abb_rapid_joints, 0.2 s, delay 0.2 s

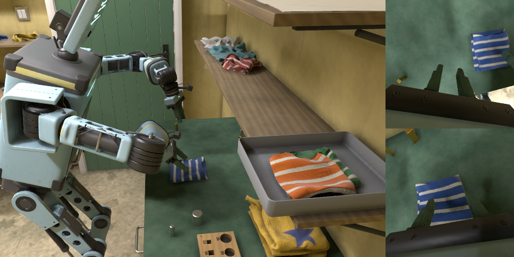R joints 100 25 -109 117 -153 81 110, 489 -62 873, 67 4 -74, -3 -100 -8, 65. L joints 102 46 -84 115 -108 79 44, 495 169 963, 28 -13 -95, -43 -90 0, 30. Torso joints 452. Base. Camera 402 -1127 1600, 10 88 -47, 99 -11 0
T_ROB_R: MoveAbsJ [100.0,24.8,-108.6,117.0,-153.3,80.6,109.8], vmax, fine, tool0;
T_ROB_R: g_MoveTo 65.3;
T_ROB_L: MoveAbsJ [102.5,46.3,-84.4,115.4,-108.1,79.2,44.3], vmax, fine, tool0;
T_ROB_L: g_MoveTo 30.1;
Set_torso [451.6];
Set_base [0.0,0.0,0.0];

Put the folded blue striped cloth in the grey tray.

T_ROB_R: MoveAbsJ [98.0,25.6,-110.1,116.3,-157.6,79.7,110.8], vmax, fine, tool0;
T_ROB_R: g_MoveTo 68.3;
Set_base [-0.1,-0.2,0.0];
